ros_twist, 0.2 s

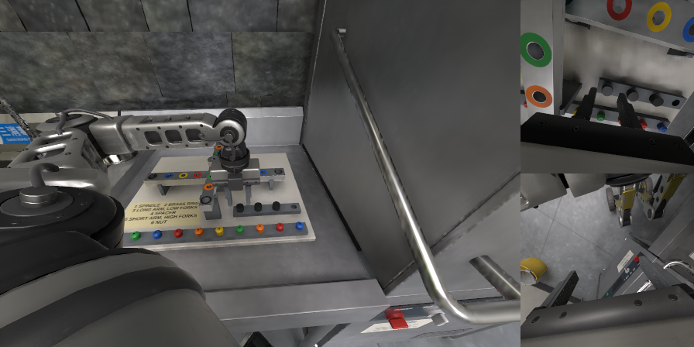R 211 -279 297, 0 0 -100, 0 100 0, 110. L 320 311 69, 0 0 -100, 70 -72 0, 38. Base. Head 40 38. Camera 106 55 419, 60 51 -62, 64 -77 0

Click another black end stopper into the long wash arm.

right_twist: {linear: {x: 0.010, y: 0.008, z: 0.000}, angular: {x: 0.00, y: 0.00, z: 0.04}}
right_gripper: {position: 0.110}
left_twist: {linear: {x: 0.013, y: -0.010, z: -0.001}, angular: {x: 0.00, y: 0.00, z: -0.05}}
left_gripper: {position: 0.038}
cmd_vel: {linear: {x: 0.000, y: 0.000}, angular: {z: 0.08}}
head: {pan: 0.00, tilt: 0.00}
